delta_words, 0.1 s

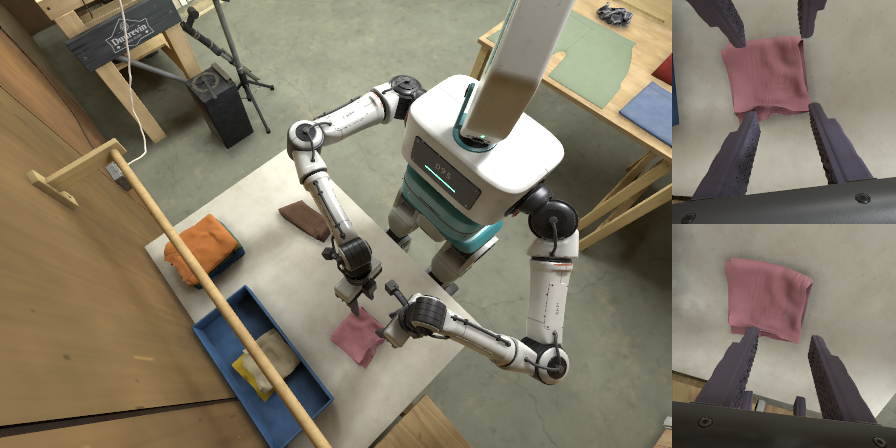R 37 967 204, 9 97 -22, 67 10 73, 51. L 103 969 144, -22 97 6, 67 11 74, 50. Base. Camera 1152, -3 91 42, 100 4 0

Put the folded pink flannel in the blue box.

R down 2 L down 2 B500500500
